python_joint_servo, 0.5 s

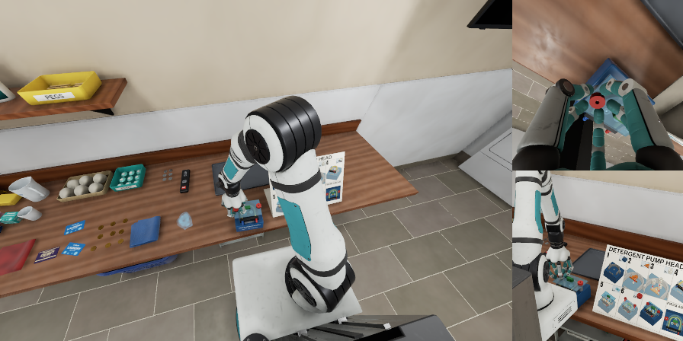R joints -26 25 126 0 28 132, 431 184 117, 0 0 -100, -27 -96 0, 31, tips 0 -24 147, 21 -10 145, 14 19 146, -12 21 146, -23 -7 146. Torso joints 766. Base. Camera 18 172 881, 63 -14 -76, -21 -98 0
arm.servo_j([-0.458, 0.445, 2.205, -0.002, 0.491, 2.302])
arm.gripper.move(0.031)
arm.move_thumb(0.000, -0.024, 0.147)
arm.move_index(0.021, -0.010, 0.145)
arm.move_middle(0.014, 0.019, 0.146)
arm.move_ring(-0.012, 0.021, 0.146)
arm.move_little(-0.023, -0.007, 0.146)
torso.move(0.766)
base.move(0.000, 0.000, 0.000)

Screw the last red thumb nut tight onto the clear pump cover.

arm.servo_j([-0.457, 0.408, 2.211, -0.002, 0.521, 2.301])
arm.gripper.move(0.044)
arm.move_thumb(0.000, -0.031, 0.147)
arm.move_index(0.029, -0.009, 0.146)
arm.move_middle(0.018, 0.025, 0.146)
arm.move_ring(-0.018, 0.025, 0.146)
arm.move_little(-0.029, -0.009, 0.147)
